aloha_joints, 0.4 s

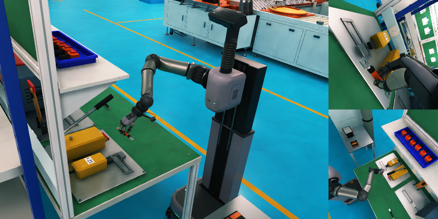R joints 108 49 55 108 47 58 -109, 557 -179 101, 7 -24 -97, 100 4 7, 10, tips 12 27 105, 20 49 106, 6 50 105, -8 36 47. Torso joints 766. Camera 1218 910 956, -56 -67 -49, -79 61 7
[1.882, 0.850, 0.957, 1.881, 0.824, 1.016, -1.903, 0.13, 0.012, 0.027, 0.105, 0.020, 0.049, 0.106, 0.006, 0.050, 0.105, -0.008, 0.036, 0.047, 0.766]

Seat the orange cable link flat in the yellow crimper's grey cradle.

[1.736, 0.446, 1.052, 1.447, 0.940, 1.024, -1.867, 0.00, 0.014, 0.041, 0.101, 0.019, 0.042, 0.104, 0.005, 0.045, 0.103, -0.008, 0.036, 0.047, 0.766]
